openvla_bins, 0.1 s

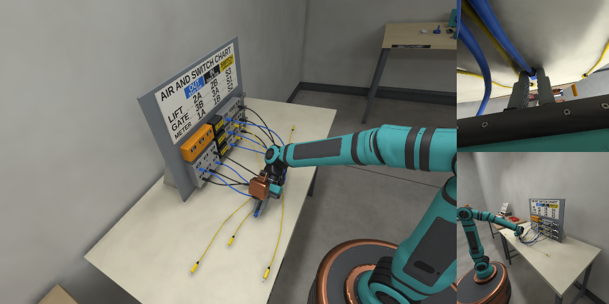R 115 230 851, -35 94 1, 80 30 -52, 14. Camera 756, -13 -75 -65

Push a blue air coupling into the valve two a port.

127 124 125 128 129 128 0
